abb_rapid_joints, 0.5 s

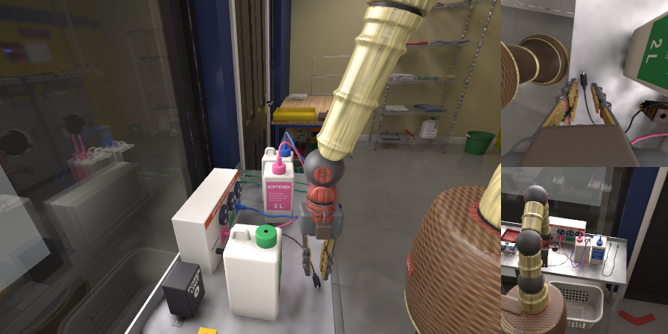R joints -16 12 43 108 10 18 -105, 427 129 41, -2 5 -100, 93 37 0, 28. Torso joints 296. Camera 383 574 539, 39 -81 -44, -91 -41 -5
MoveAbsJ [-16.0,11.6,43.2,107.9,9.7,17.9,-104.8], vmax, fine, tool0;
g_MoveTo 27.7;
Set_torso [296.1];

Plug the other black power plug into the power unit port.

MoveAbsJ [-15.9,12.1,43.6,107.5,10.5,17.1,-105.1], vmax, fine, tool0;
